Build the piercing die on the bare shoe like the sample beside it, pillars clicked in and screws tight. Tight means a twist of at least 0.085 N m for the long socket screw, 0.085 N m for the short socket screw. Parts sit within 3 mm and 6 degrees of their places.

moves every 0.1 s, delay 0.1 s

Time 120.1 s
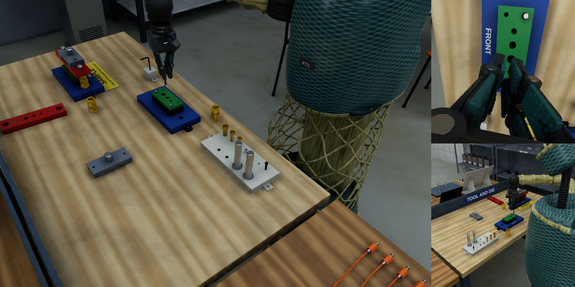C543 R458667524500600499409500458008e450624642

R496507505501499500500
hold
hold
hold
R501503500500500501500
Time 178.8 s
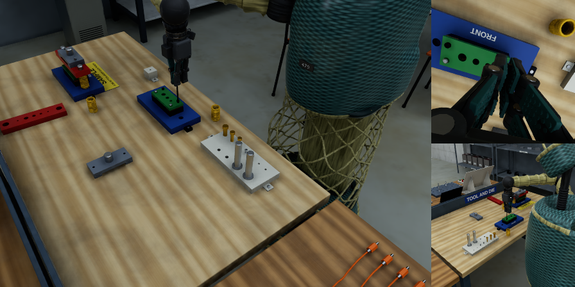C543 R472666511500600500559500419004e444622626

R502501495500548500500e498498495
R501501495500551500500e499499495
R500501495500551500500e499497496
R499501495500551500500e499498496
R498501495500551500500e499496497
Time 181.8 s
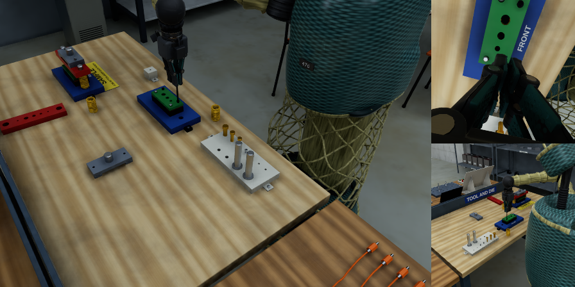C543 R468666511499600500580501560004e445614629

R499495498500478500500
R499496497500462500500e499502498
R498498496500452500500e498504496
R498499495500450500500e498503495
R500499495500450500500e498502495
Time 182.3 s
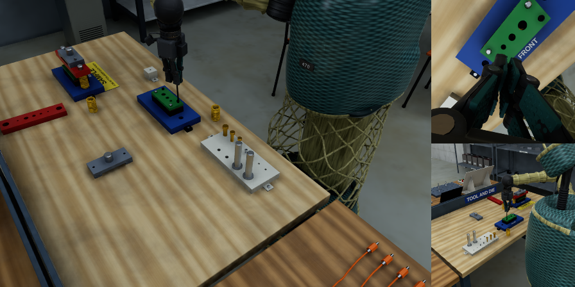C543 R468665510500600500548500588004e445615628

R502500495500449500500e498503494
R501499494500448500500e498502494
R502500495500447500500e498502494
R503500496500447500500e498503494
R504500497500448500500e498503495
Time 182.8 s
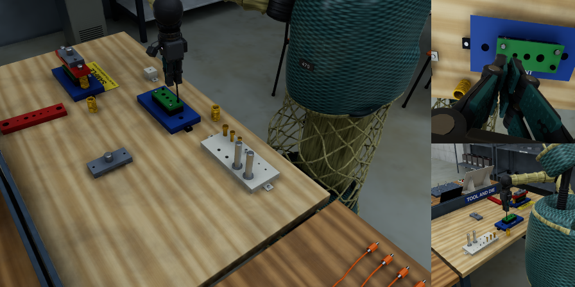C543 R468665507500600500447500585004e443616625

R505500497500448500500e499503496
R505500498500447500500e499503496
R506499499500447500500e499504497
R506499499500448500500e499502498
R506501501500448500500e499504499
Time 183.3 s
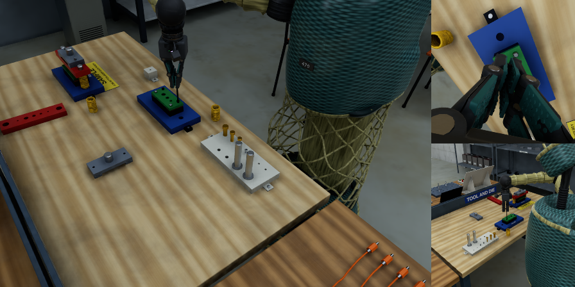C543 R470665506500600500400500502004e443618623

R505499502500447500500e500503501
R504500503500447500500e501503502
R504501504500448500500e501505502
R502498504500449500500e500503503
R502499504500449500500e501503503
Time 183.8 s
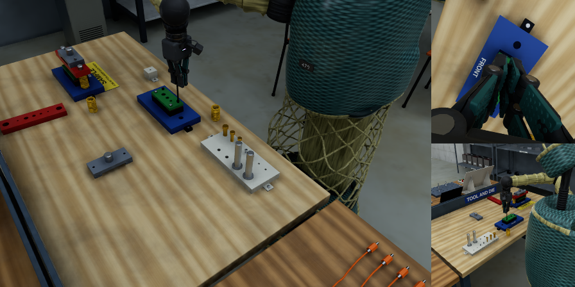C543 R472665507500600500444500417004e443620623

R502501504500450500500e501504504
R500501505501450500500e501505504
R499499504500450500500e501502505
R499500504500449500500e501505505
R498499504500450500500e501503504
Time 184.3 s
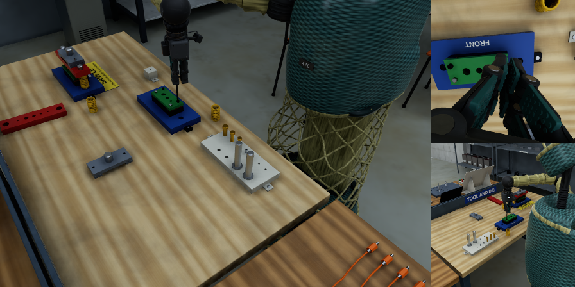C543 R473665510500600500535500406004e443622625

R497501503501450500500e501504504
R496499502500451500500
R498501501500465500500
R499503501500485500500
R501505500
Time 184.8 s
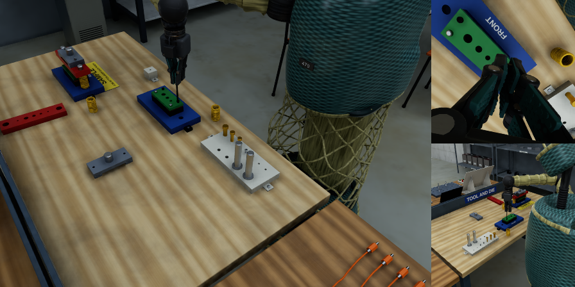C543 R471665511500600500593500464004e444623627

hold
hold
R502500499500516500500e500503499
R503500498500534500500
R504500497500544500500e499498496
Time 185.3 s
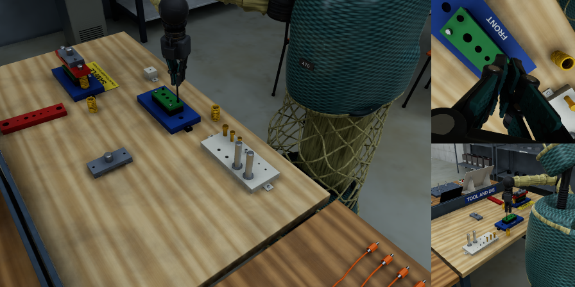C543 R471666511500600500591500458004e444623627

R504500497500548500500e498498496
R503500496500549500500e499498496
R503500495500550500500e498498496
R502500495500551500500e499497495
R501500495500550500500e499494495
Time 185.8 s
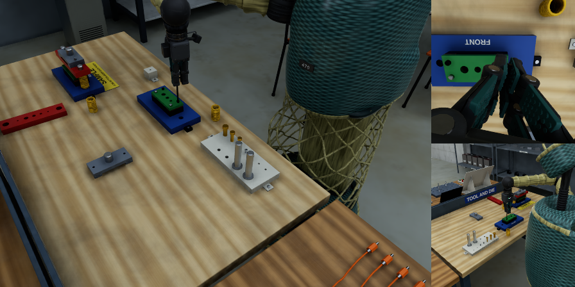C543 R473666510500600500525500403004e443623625

R500500495500550500500e499498496
R499500495500550500500e499497497
R498500496500551500500e499498498
R497500496500552500500e499497498
R497500497500553500500e500496499
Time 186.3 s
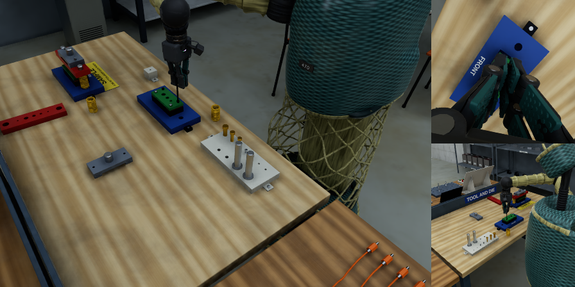C543 R472666507500600500436500423004e442620623

R496500498500553500500
R496500499500552500500e500497500
R496500500500553500500e500498500
R496500500501553500500e501497501
R496500501501552500500e501498501
